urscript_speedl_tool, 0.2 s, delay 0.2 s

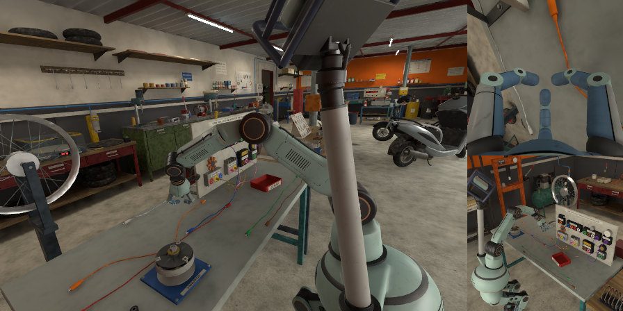R -264 471 905, -10 87 48, 7 49 -87, 22, tips 0 -19 132, 16 10 133, -16 10 133. Base. Camera 1333, -1 28 96, 100 5 0

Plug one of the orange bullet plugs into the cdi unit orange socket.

speedl(in_tool([0.132, -0.019, -0.037, 0.06, 0.40, 0.55]), a=5)
rq_move(216)
set_thumb([0.000, 0.000, 0.000])
set_index([0.000, 0.000, 0.000])
set_middle([0.000, 0.000, 0.000])
set_base([0.000, 0.000, 0.00])
